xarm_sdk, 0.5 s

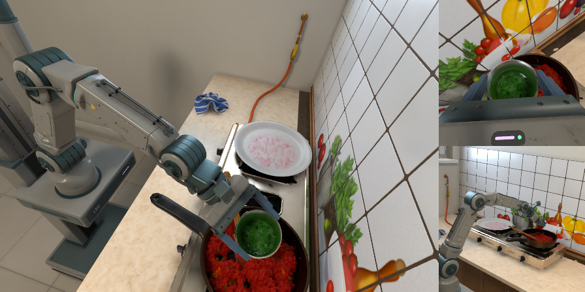R 744 -148 267, 81 -20 -56, -42 -86 -30, 93. Camera 686 -370 721, -14 69 -71, 96 27 7
arm.set_servo_cartesian([743.7, -147.5, 267.4, -151.4, -50.7, -49.1])
arm.set_gripper_position(715)

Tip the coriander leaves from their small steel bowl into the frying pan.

arm.set_servo_cartesian([762.6, -159.9, 266.3, -143.8, -48.0, -57.2])
arm.set_gripper_position(639)
